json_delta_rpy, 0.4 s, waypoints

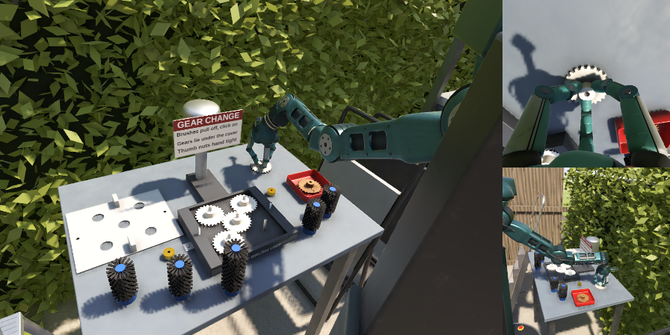R 494 420 25, 0 0 -100, 3 -100 0, 18, tips 0 -15 151, 15 9 151, -17 10 152. Base. Camera -390 206 624, 79 22 -57, 33 -94 10

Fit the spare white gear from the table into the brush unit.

{"arm": {"position": {"x": 0.0, "y": 0.0, "z": 22.0}, "grip": 0.03, "thumb": {"thumb_x": 0.0, "thumb_y": 23.3, "thumb_z": -14.5}, "index": {"index_x": -29.8, "index_y": -16.9, "index_z": -20.8}, "middle": {"middle_x": 31.3, "middle_y": -18.6, "middle_z": -24.1}}}
